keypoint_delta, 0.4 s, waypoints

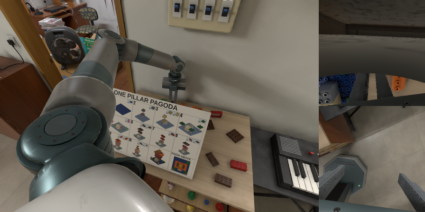R 478 372 -85, 0 100 0, 61 0 -79, 128. L 81 655 689, 0 100 0, 99 0 -17, 14. Base. Head 52 45. Camera 1476, 0 71 71, 100 0 0

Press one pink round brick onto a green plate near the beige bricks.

R500500500500500500500500500 L448438482487499503514500495 B500500500 E500500
